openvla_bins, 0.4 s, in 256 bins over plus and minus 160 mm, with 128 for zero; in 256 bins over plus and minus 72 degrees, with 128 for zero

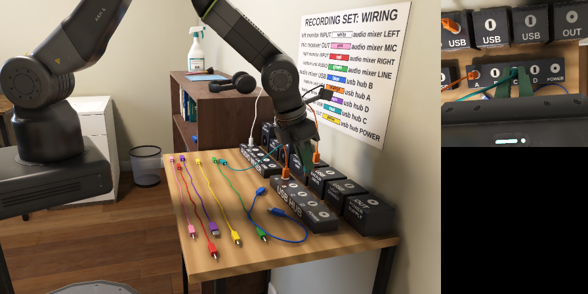R 205 39 726, 36 84 40, 25 32 -91, 11. Base. Camera 1153, 0 -94 -34

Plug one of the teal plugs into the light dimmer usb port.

180 118 118 128 128 128 1 128 128 128
